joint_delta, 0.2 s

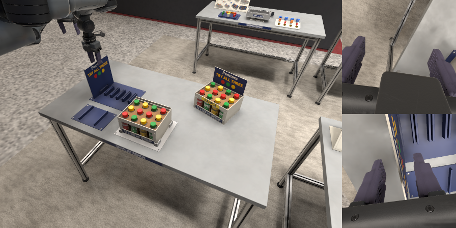R joints 80 -6 -109 69 -70 -3 -18, 453 66 218, 0 -2 -100, 8 -100 2, 42. L joints 33 2 28 79 -37 -109 28, 577 392 285, 7 0 -100, 32 -95 2, 94. Torso joints 651. Base. Camera -284 -867 826, 63 36 -68, 50 -87 1

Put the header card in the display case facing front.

R485493489481514495490460 L501500500499500500500500 B500500500
